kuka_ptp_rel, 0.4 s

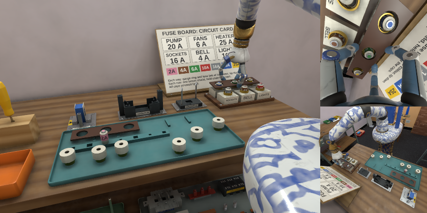R joints -5 64 -37 64 43 58 -35, 675 -131 69, 12 2 -99, 99 1 12, 64, tips 0 -46 146, 31 21 146, -31 21 146. Torso joints 580. Base. Camera -110 384 371, 88 -21 -43, -24 -97 -4

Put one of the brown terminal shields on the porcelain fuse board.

PTP_REL {A1 0.60, A2 1.70, A3 -0.18, A4 -3.09, A5 -0.58, A6 2.04, A7 1.43}
GRIP(49.6)
